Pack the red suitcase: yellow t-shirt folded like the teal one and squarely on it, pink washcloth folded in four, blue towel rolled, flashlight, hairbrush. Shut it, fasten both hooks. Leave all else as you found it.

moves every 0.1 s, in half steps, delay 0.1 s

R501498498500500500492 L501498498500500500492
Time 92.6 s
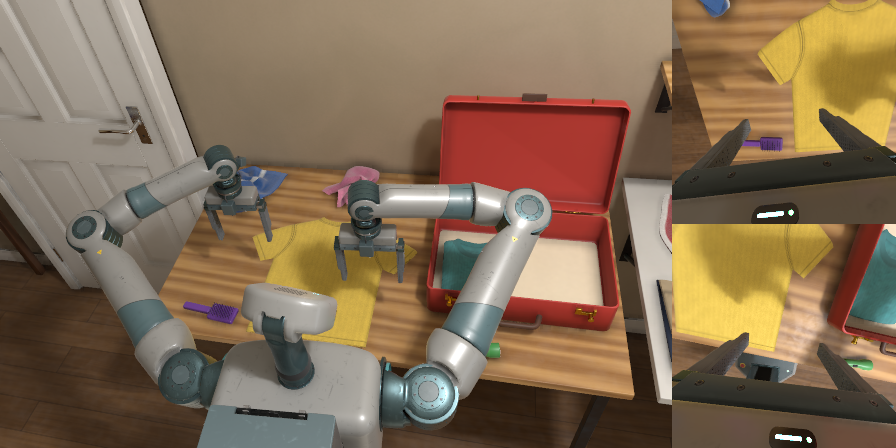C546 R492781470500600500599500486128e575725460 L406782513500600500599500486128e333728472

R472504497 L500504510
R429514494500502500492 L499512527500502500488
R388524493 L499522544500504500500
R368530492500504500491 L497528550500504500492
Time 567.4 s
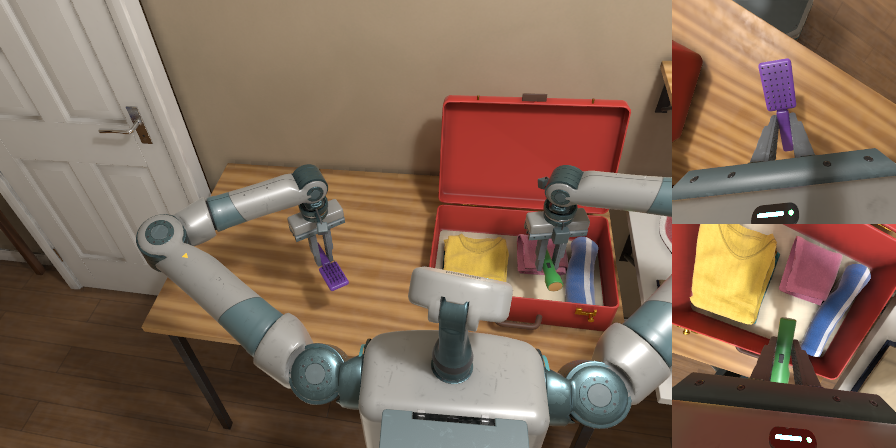C546 R600784473500600500600500499027e668702424 L463781486500600500409500460021e387712448

R530516520500528500500 L594496501500524500500e573472563
R522518517503520500500 L596496503500524500500e577474561
R514520511503512500500 L597496501501524498500e579476558
R508534506 L600498501501522498500e585478557
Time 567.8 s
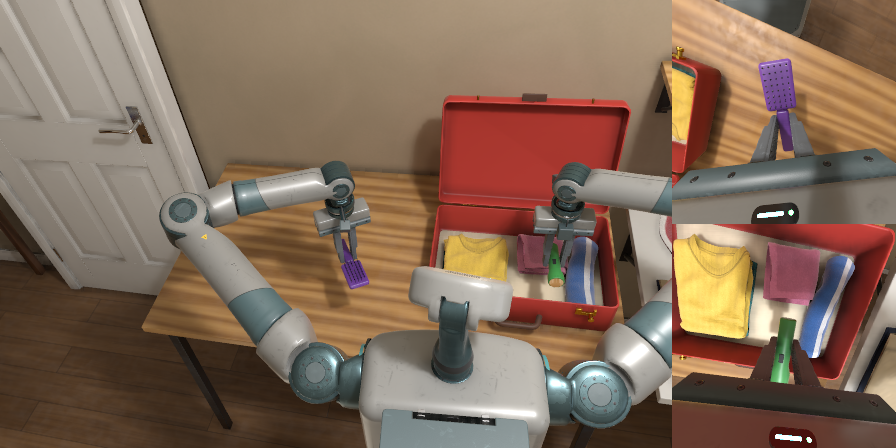C546 R605787477500600500598500481027e669704424 L479780487499600500404499472021e399707458

R503550502500504500500 L604498501500522497500
R502578501 L608498504498524499500
R502602501 L610498503498524499500
R500624500e497558533 L612498505500524500500e606490553
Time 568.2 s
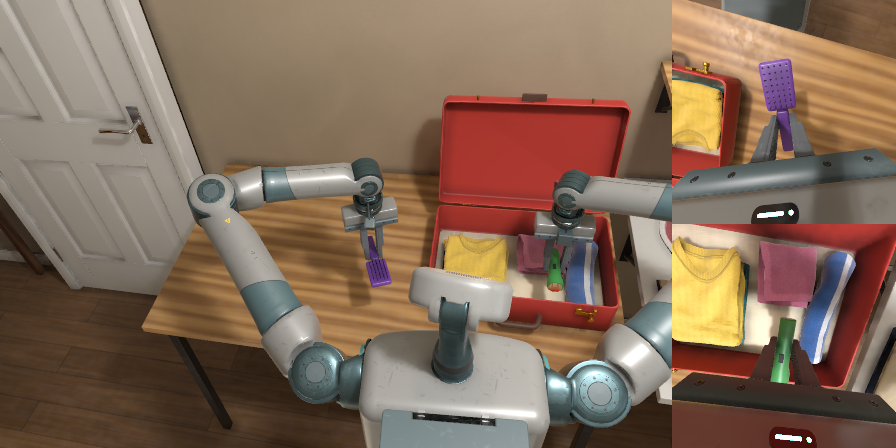C546 R606795479500600500598500478027e670708425 L496780488500600500401500485021e414703468

R501626498e495560534 L608498504501522498500e602490545
R500592497e493544525 L577498501501516498500
L541498499
R497512498
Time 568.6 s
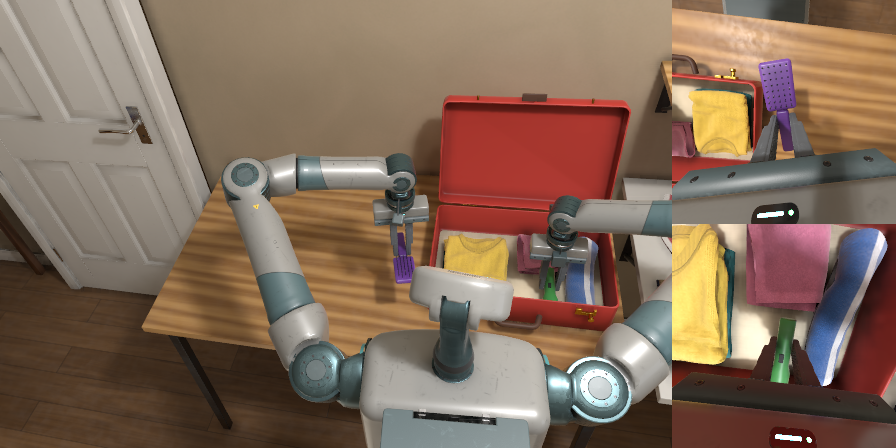C546 R606815479500600500598500478027e669717430 L513780489499600500400499498021e430701475

hold
hold
hold
hold
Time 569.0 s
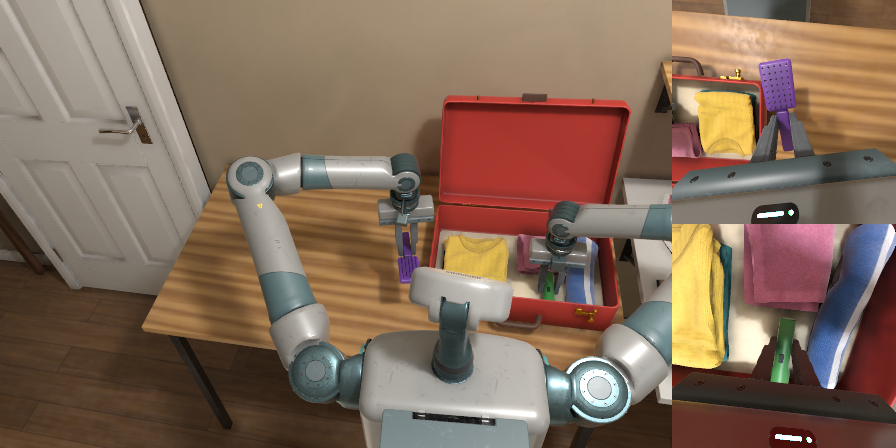C546 R606817479500600500598500478027e669718430 L515780488500600500400500499021e432702476

hold
L496500499
hold
R498498499
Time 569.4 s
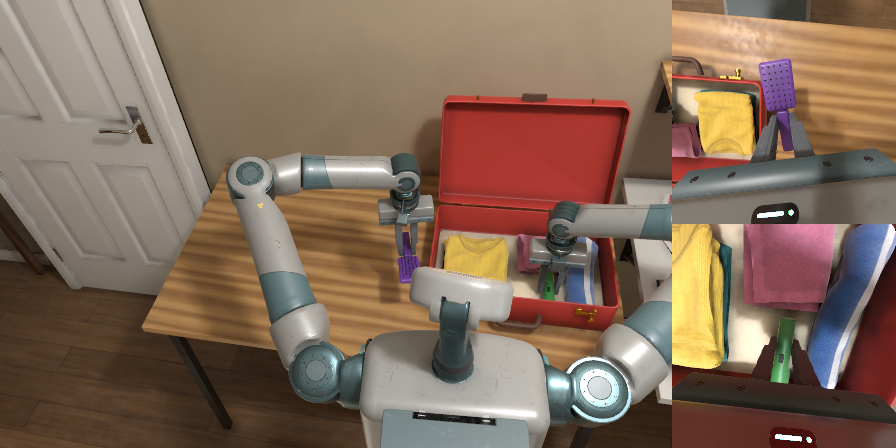C546 R606817479500600500598500478027e669718430 L515780489500600500400500499021e431702476

L498498499
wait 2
R498500499
R498504499
R498508499
R498512499
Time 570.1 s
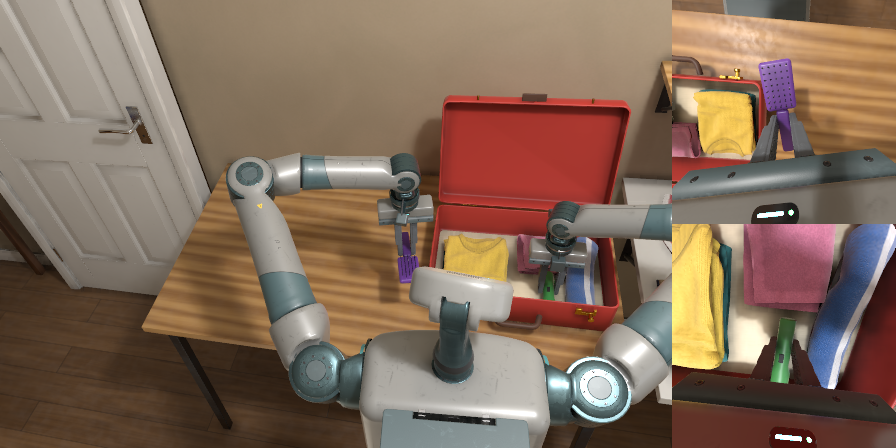C546 R606818479500600500598500478027e669718431 L515780489500600500400500499021e431702476

R498512499
hold
hold
hold
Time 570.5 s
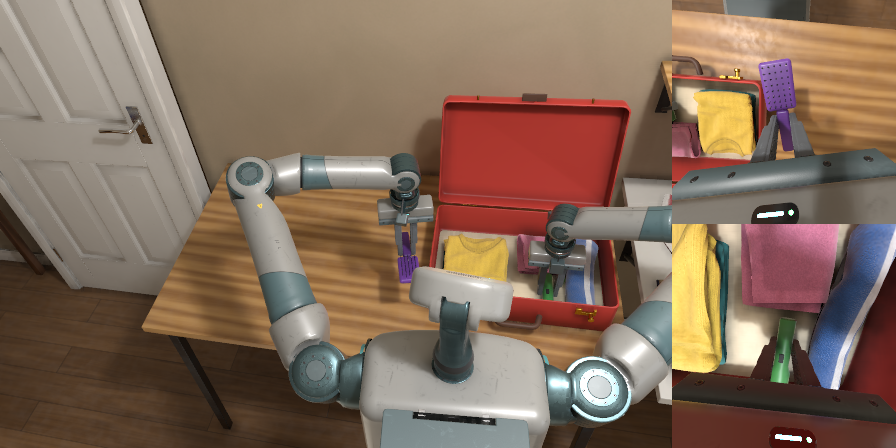C546 R606820479500600500598500478027e669720431 L515780489500600500400500499021e431702476

hold
R498500499
R497504498500498500500
R497506498
R497508498
R498498499
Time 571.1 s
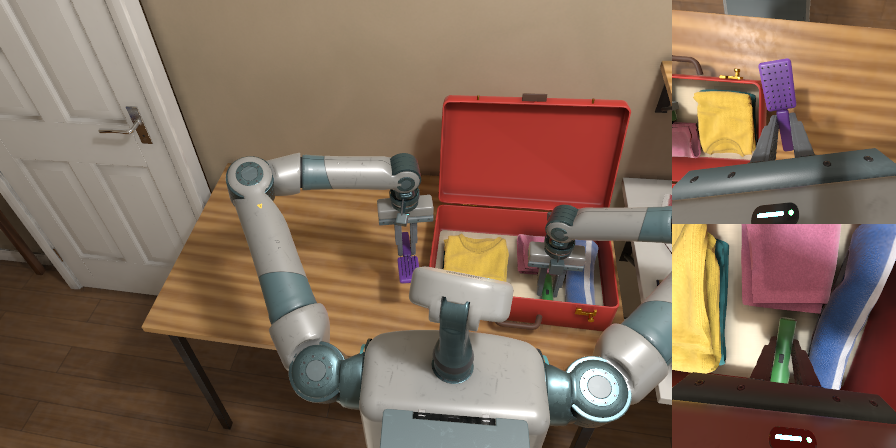C546 R606820479500600500598500479027e669720432 L515780489500600500400500499021e431702476

hold
hold
hold
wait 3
R500498497500502500515
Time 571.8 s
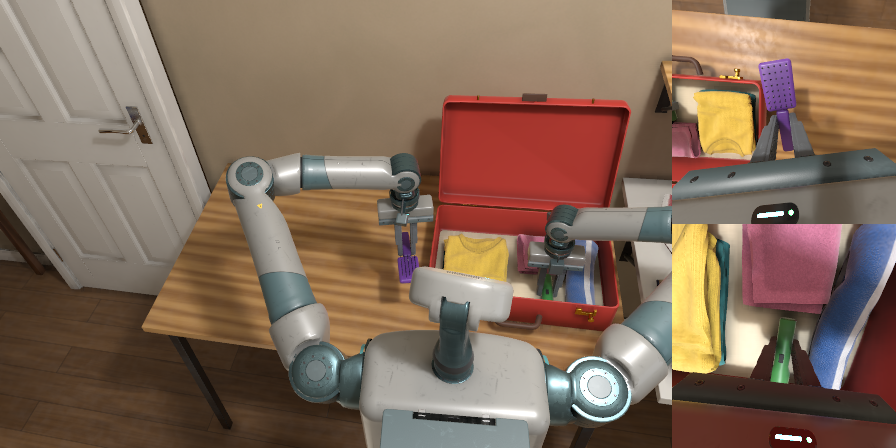C546 R606820479500600500598500479027e669720432 L515780489500600500400500499021e431702476

hold
R500496497
R500486497
R500472497
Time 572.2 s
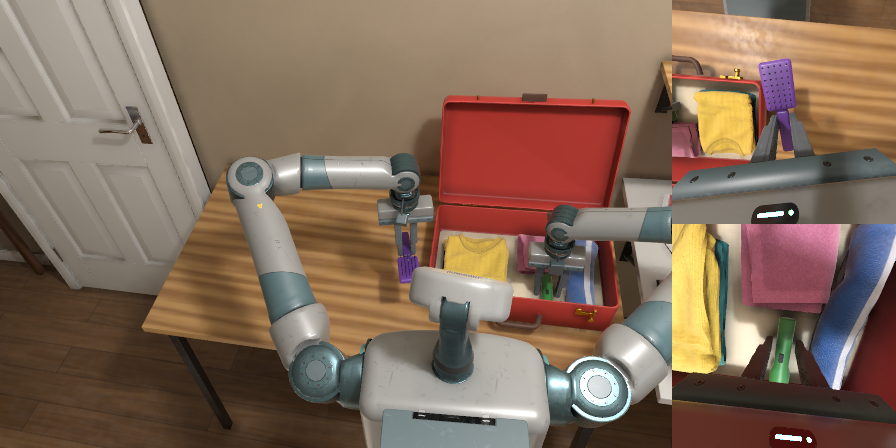C546 R606820479500600500598500478042e669720431 L515780489500600500400500499021e431702476

R501450498
R503428500
R503406500
R504396498e499450479
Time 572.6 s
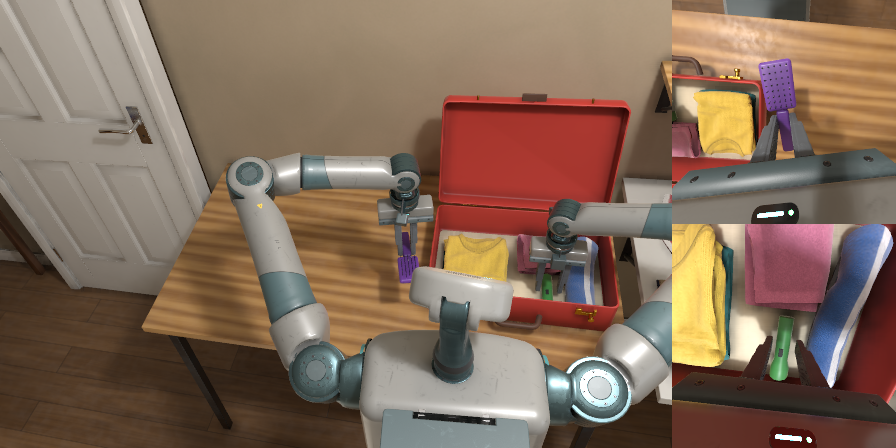C546 R606814479500600500598500478042e670717429 L515780489500600500400500499021e431702476

R502420497498500499500
hold
hold
hold
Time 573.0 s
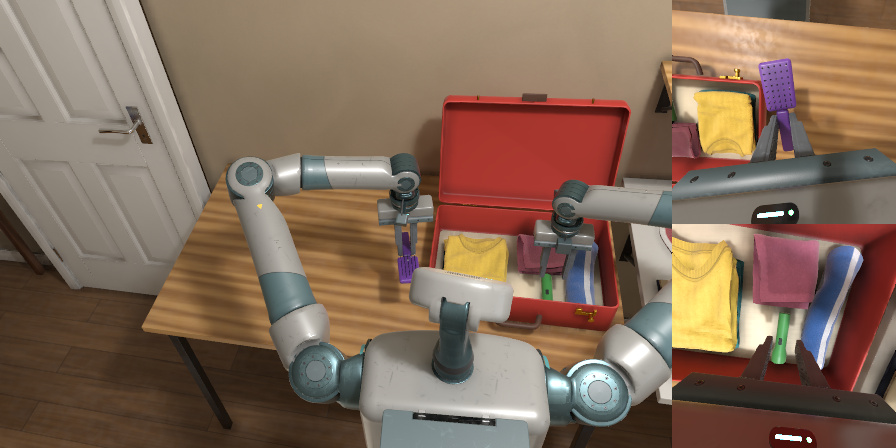C546 R607800479500600500598500478042e670710426 L515780489500600500400500499021e431702476

R500498500
hold
R510480500501494498500 L508498499
R530448500500486500500 L526498499500502500500
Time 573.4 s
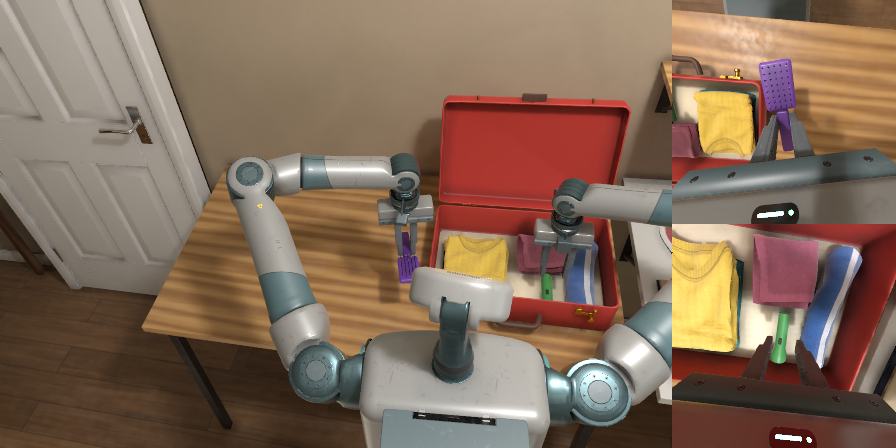C546 R607800479500600499598500478042e670710426 L515780489500600500400500499021e431702476

R549420502500478500500 L543498500500504500500
R560406500500474500500 L554498498500506500500
R562406502500472500500 L561498499
R558414504500470500500e515480461 L563498500e564496516
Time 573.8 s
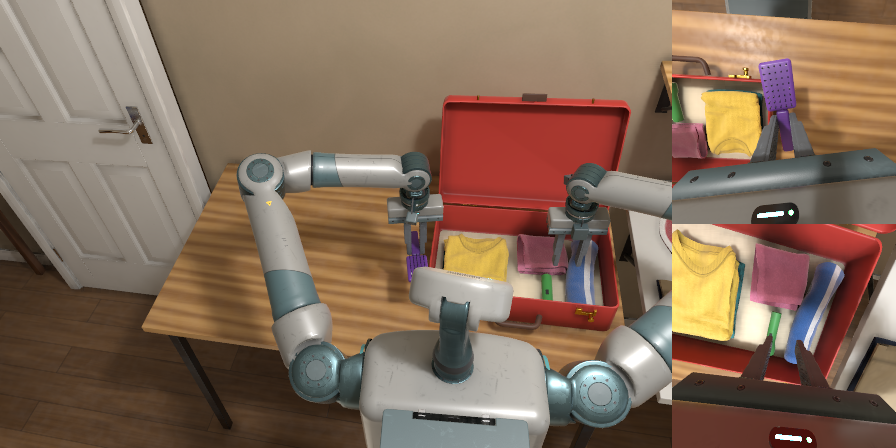C546 R615788479500600500600500490042e673708420 L522780489500600500400500501021e437702478

R555422507500468500500 L564498501501502498500
R554432508501468498500 L569498502
R553438510502466497500 L574500501
R552444511502464497500 L582500502
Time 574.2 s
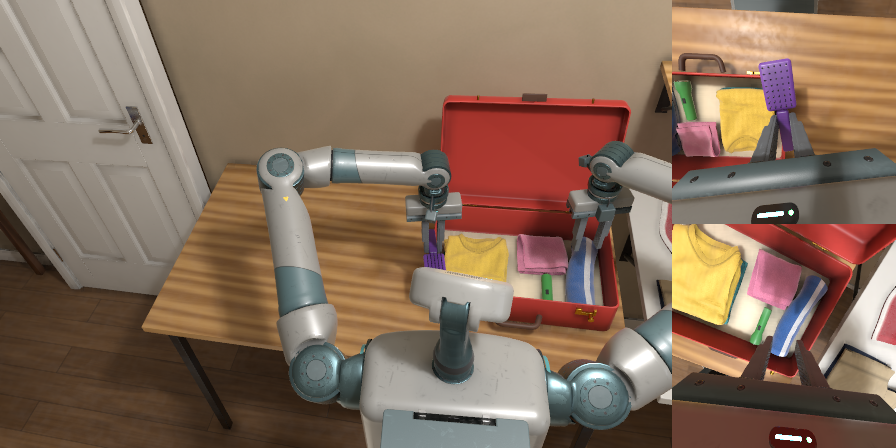C546 R624775481500600500600500508042e676706413 L533780489500600500400500502021e448701480

R552448514505462496500 L587502501500502500500e590506513
R551448516508462496500 L592502502e594504509
R551452516509462494500 L594502501e596504505
R550454517509460494500 L594502501e596508503
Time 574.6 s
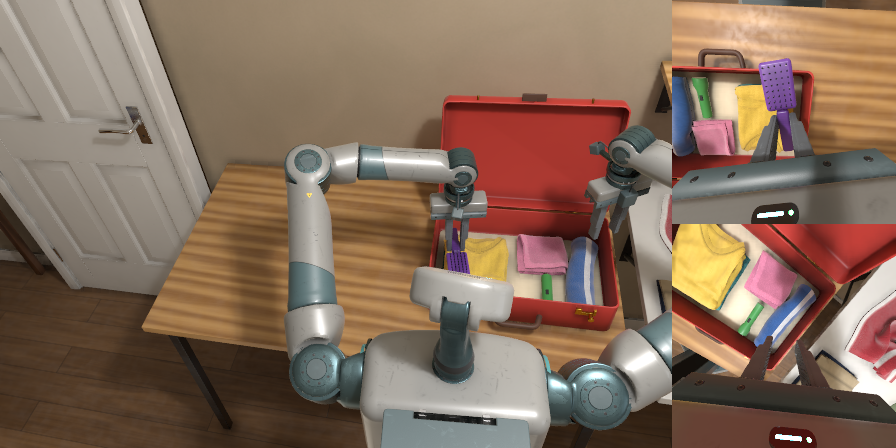C546 R633767483501600504596498530042e678705409 L548781490500600500400500503021e462702482

R548456519509460494500 L592504502e594512501
R545458519511458496500 L590506500e591516499
R541460519511460496503 L584506501e588518496
R538462516510460493500 L580506500e582520494
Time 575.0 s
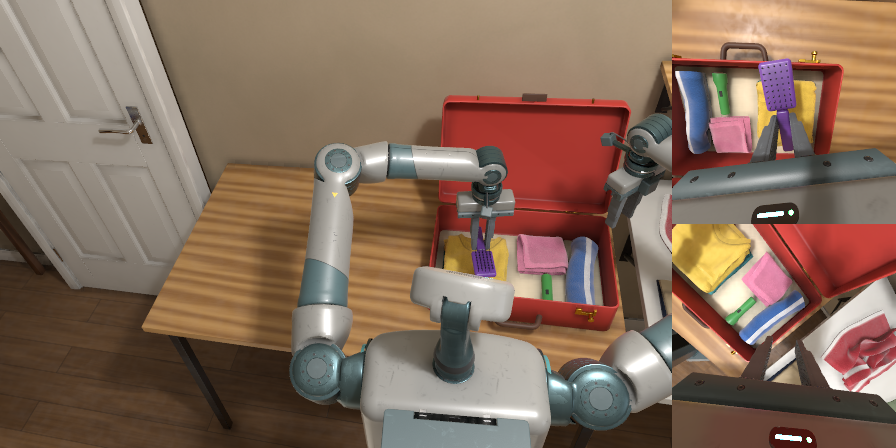C546 R642760487502600509586494551043e679705406 L564782490499600500400499503021e478703482

R534462515510462493500 L571506499e573518493
R528462516510462493500 L562508497e566518492
R524462515510462493500 L552512497e556518492
R520462513509464492500 L545516497e550520493
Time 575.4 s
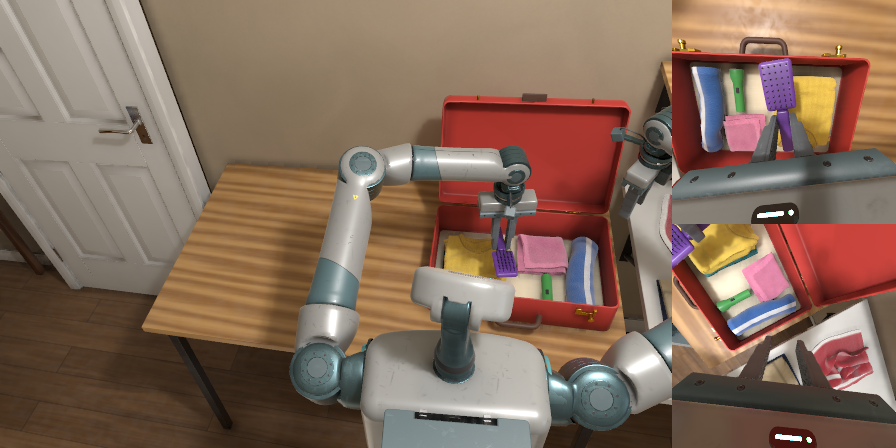C546 R648754490502599516572487568045e680705403 L576783490500600500400500503021e490705481

R519464512509464492500 L538522496e544524495
R517464510507466490500 L535528497e541526496
R516466509508466489500 L534538495e540532497
R514466508510466487500 L531546496e537534498
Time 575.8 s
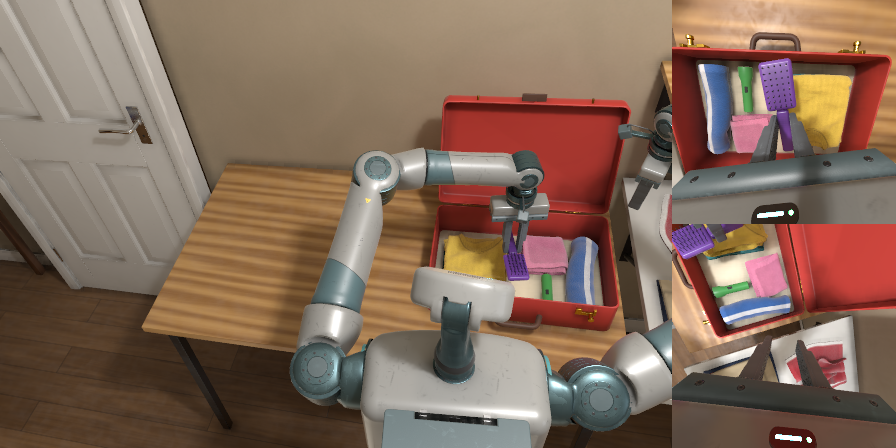C546 R651749492503598521556481581045e681705402 L583788490500600500400500503021e498708480

R511468508511464486500 L526552495
R510468507511464486500 L524556495
R507468508511464486500 L519560495
R505470506511466486500 L514564498
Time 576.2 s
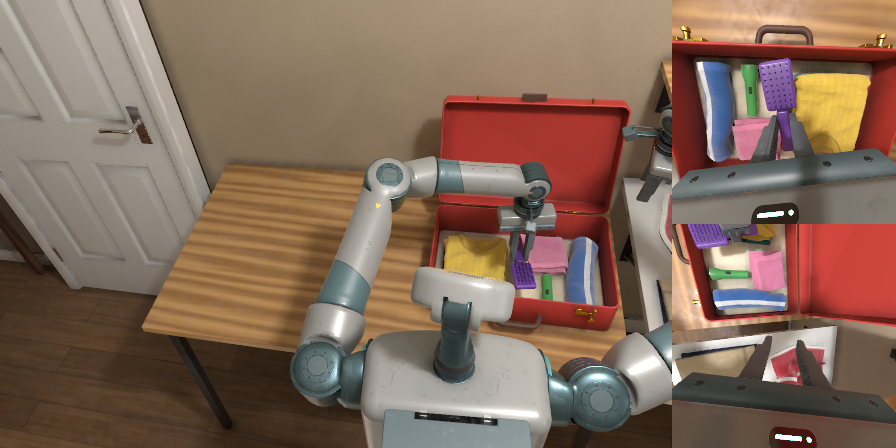C546 R654744493506596527536472589045e681705401 L588797490500600500400500503021e503714480

R504476505510472487500 L508554496
R500484503507482490500 L502534497
hold
hold
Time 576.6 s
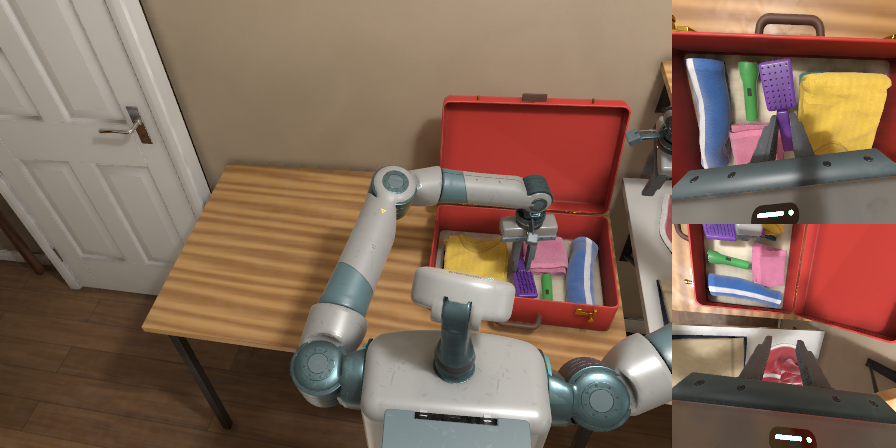C546 R655740495508594533521466592045e682705399 L589805489500600500400500503021e506720480

hold
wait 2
L498514499e508508499
L498532499e507520500
L497548498e509528502
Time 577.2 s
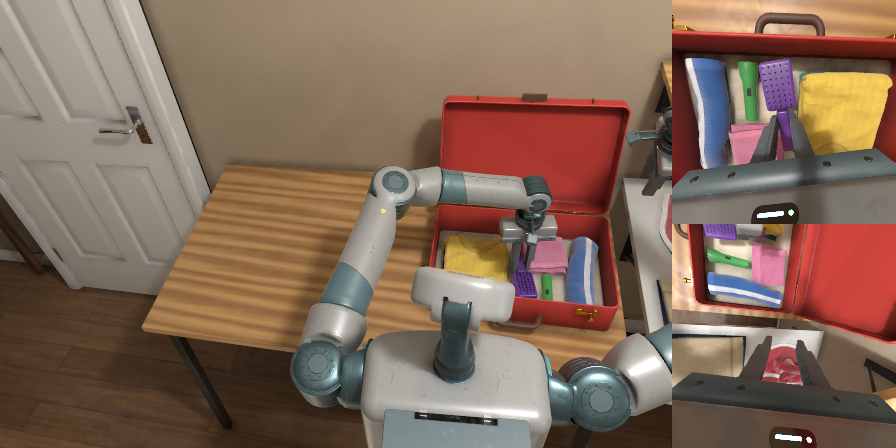C546 R655740495508594533520466592045e682705399 L589806490500600500400500503021e506720481

L497552498e508536503
L497554498e508538503
L497550498e509534502
L498534499
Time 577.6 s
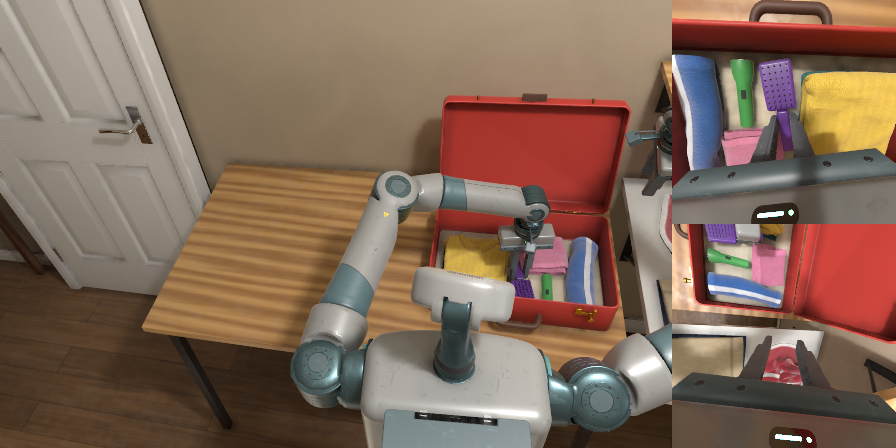C546 R655740495508594533520466592045e682705399 L589814489500600500400500503021e507725481

hold
L498504499
hold
hold
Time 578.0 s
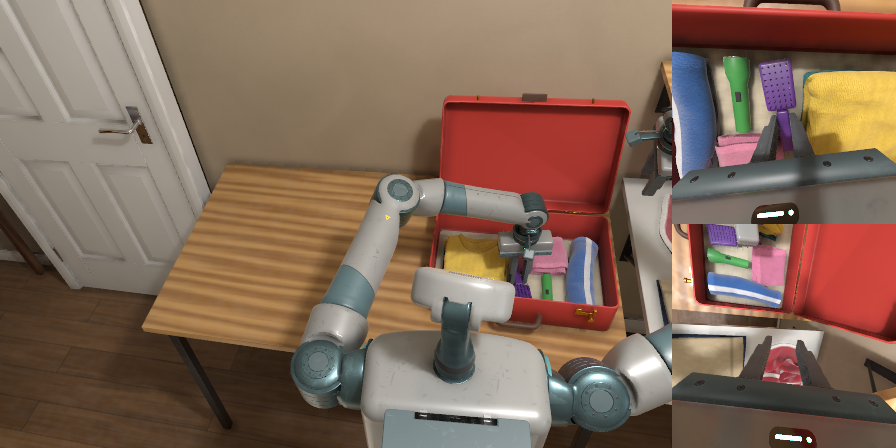C546 R655740495508594533520466592045e682705399 L589819490500600500400500503021e508727481

L498500499
L498504499
L498508499
L497512498
L497512498
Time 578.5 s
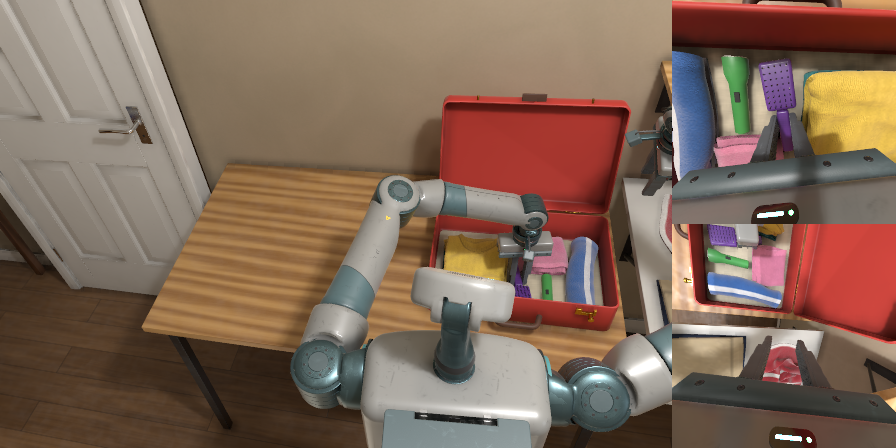C546 R655740495508594533520466592045e682705399 L589820490500600500400500503021e508728481

hold
L498498499
hold
hold
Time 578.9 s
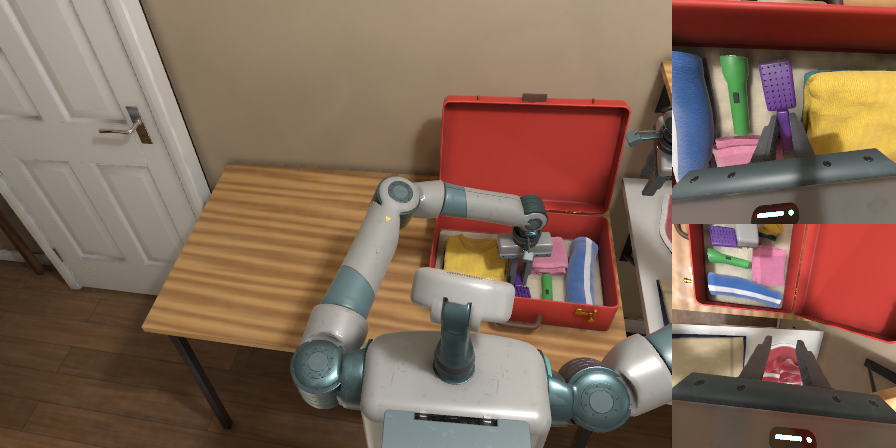C546 R655740495508594533520466592045e682705399 L589821490500600500400500503021e508729481

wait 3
L498498496
L498498496500502500510
hold
L500494497
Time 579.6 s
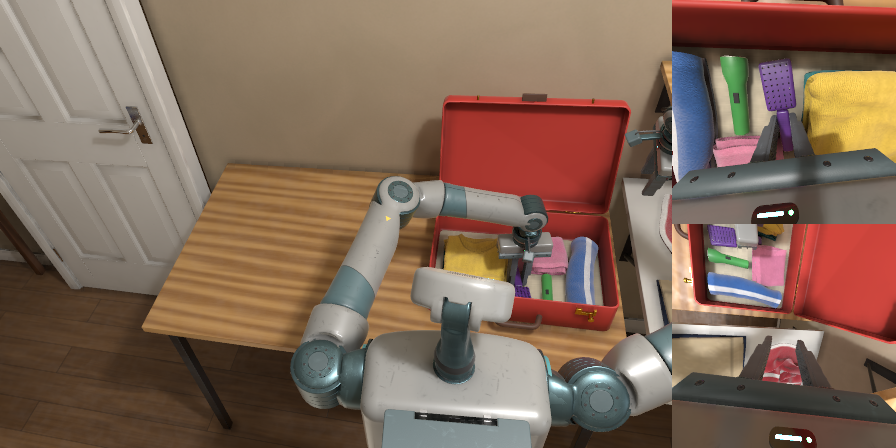C546 R655740495508594533520466592045e682705399 L589821489500600500400500504031e508729481

L500482497
L500464497
L500438497
L500416497e498454493
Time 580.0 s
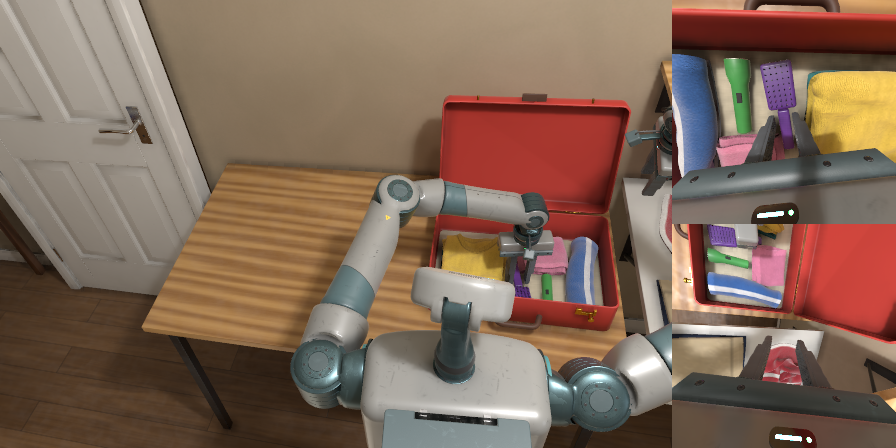C546 R655740495508594533520466592045e682705399 L589818489500600500400500504031e508728481

L500404497e496450492
L497400498e497446490
L490408497500494500500e488452493
L478414496500488500503e478452496
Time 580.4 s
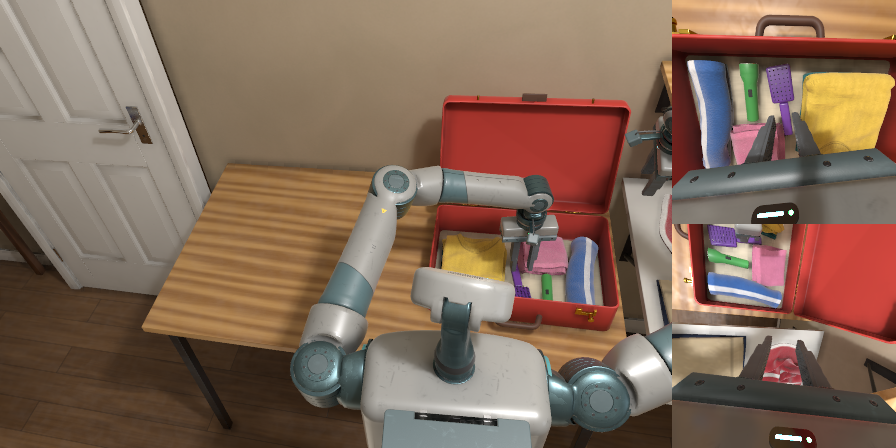C546 R655740495508594533520466592045e682705399 L590803489500600500400500504031e506719480

L459420494500478500500e463448499
L442422491500468500500e446444502
L426428489500460500500e430440502
L417434487500456500500e423444502
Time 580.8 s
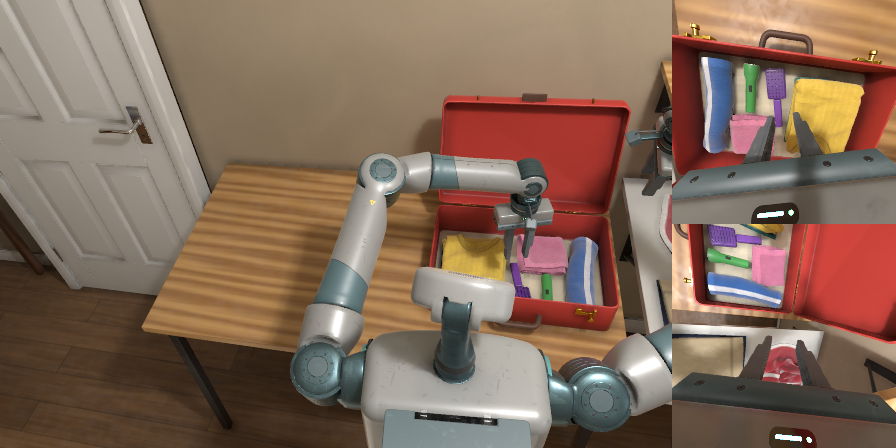C546 R655740495508594533520466592045e682705399 L583789488500600501400500491034e500710480

L414448488500454500500e422450501
L417460487497456500500e427460500
L423474489497458500500e433468499
L427484490499462502500
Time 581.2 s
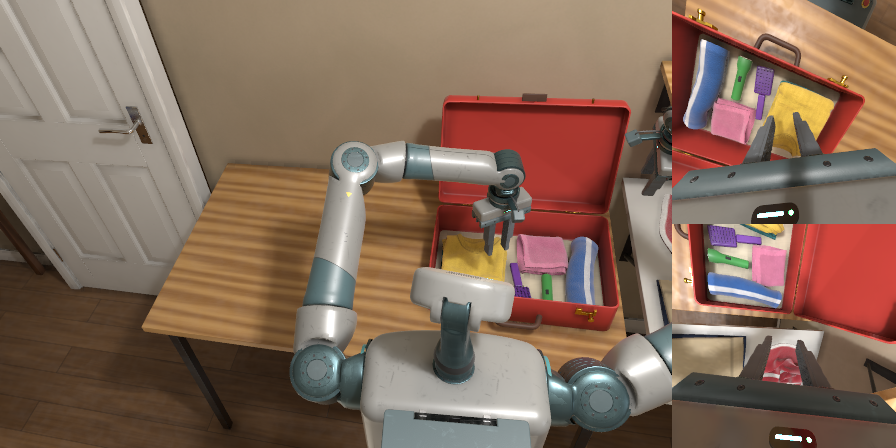C546 R655740495508594533520466592045e682705399 L570781487501600501406501466034e487700480

L430490490499464502500
L432492491500464500503
L432494491500464500500
L430496492500464500500e442482494
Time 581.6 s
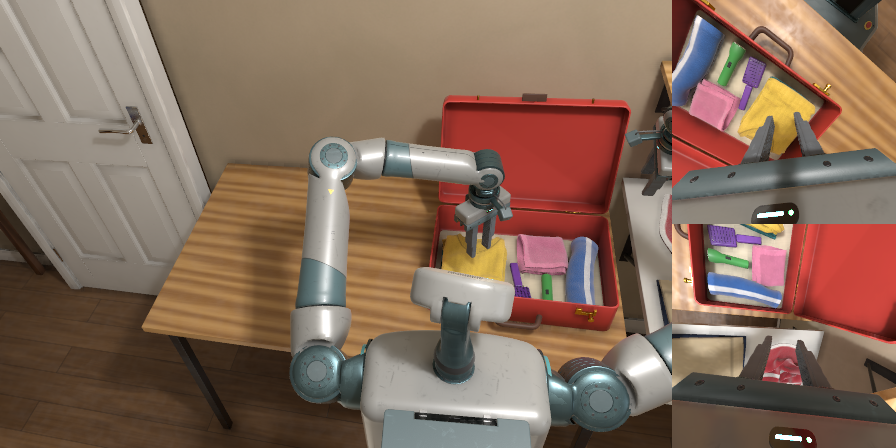C546 R655740495508594533520466592045e682705399 L558779485501600500416501446037e476696480

L430496492499464502500e443480492
L432494491499462502500e443480489
L432494491499462502500e443484489
L432494491500462500500e441484488
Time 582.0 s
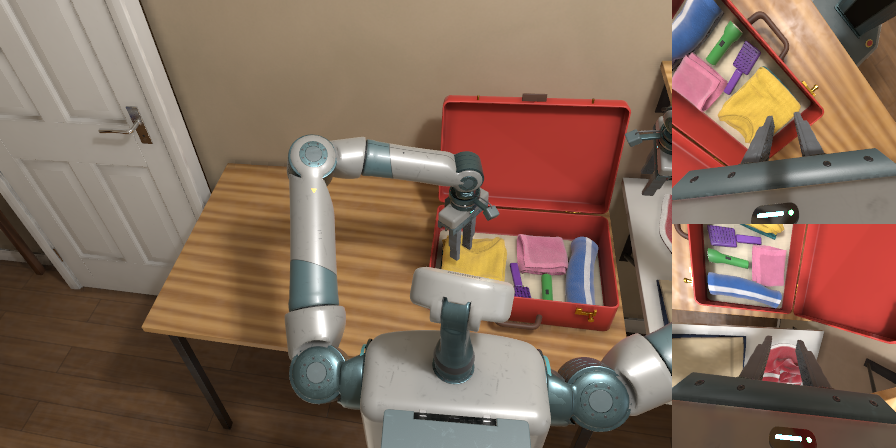C546 R655740495508594533520466592045e682705399 L547779484500600500429500430037e465692478

L432494491500462500500e441486488
L432496491500462500500e441486485
L430496492500460500500e442488484
L432496491499460502500e442488484
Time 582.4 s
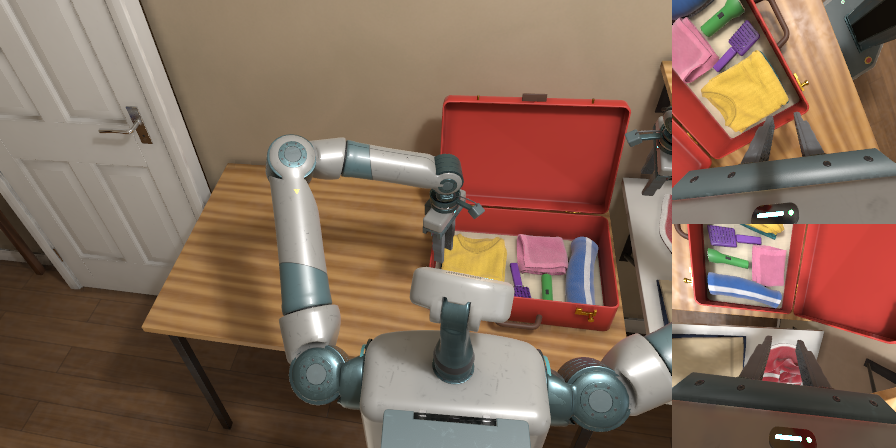C546 R655740495508594533520466592045e682705399 L536778483500600501446501416037e455689476

L432496491499460502500e443488482
L432496491500460500503e442488481
L432498494500458500500e441490478
L432498494500458500500e441492478
